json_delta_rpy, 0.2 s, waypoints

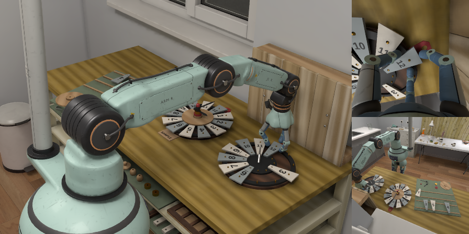R 702 15 35, 3 2 -100, 68 -73 1, 46, tips 0 -31 146, 26 15 146, -28 16 147. Base. Camera -417 -881 974, 51 69 -51, 80 -60 0

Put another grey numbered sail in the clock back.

{"arm": {"position": {"x": 0.0, "y": -0.2, "z": -0.5}, "rotation": {"roll": -0.3, "pitch": -0.4, "yaw": 0.0}, "grip": 0.34, "thumb": {"thumb_x": 0.0, "thumb_y": -2.0, "thumb_z": 0.0}, "index": {"index_x": 1.3, "index_y": 0.5, "index_z": 0.0}, "middle": {"middle_x": 0.0, "middle_y": 1.0, "middle_z": 0.0}}, "base": {"forward": 0.0, "left": -0.4, "turn_left": 0.0}}
